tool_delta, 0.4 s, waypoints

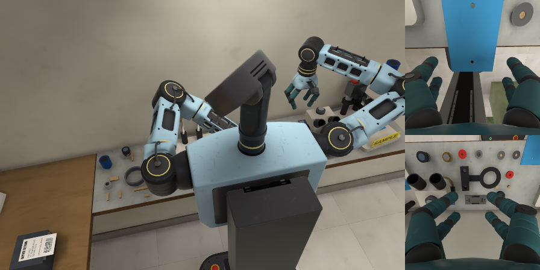R 315 754 847, 0 100 0, -98 0 -18, 42, tips 19 -29 131, 19 29 131, -19 29 131, -19 -29 131. L 97 977 646, 1 100 0, 99 -1 16, 103, tips 19 60 131, 19 -60 131, -19 -60 131, -19 60 131. Base. Camera 1875, -6 73 68, 100 8 0

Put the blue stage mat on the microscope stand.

R500500500500500500499i500500500m500500500r500500500 L499499542501500499501t500500500i500500500m500500500r500500500
